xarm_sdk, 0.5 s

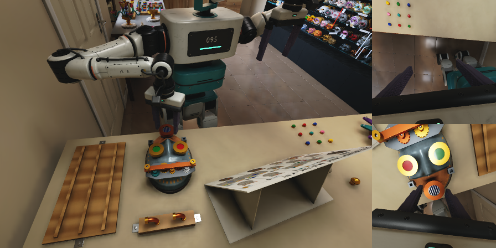R 324 -255 110, 0 0 -100, -65 -76 0, 66. L 260 240 313, 0 0 -100, 0 -100 0, 128. Base. Camera 791 -383 610, -65 29 -70, 38 93 4
right.set_servo_cartesian([324.3, -255.3, 109.6, -180.0, -0.2, -40.8])
right.set_gripper_position(439)
left.set_servo_cartesian([260.3, 240.2, 313.4, 180.0, 0.0, 0.0])
left.set_gripper_position(850)
base.move(0.0, 0.0, 0.0)

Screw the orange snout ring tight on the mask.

right.set_servo_cartesian([324.8, -255.8, 110.4, -179.9, -0.1, 22.1])
base.move(-0.1, -0.1, 0.0)
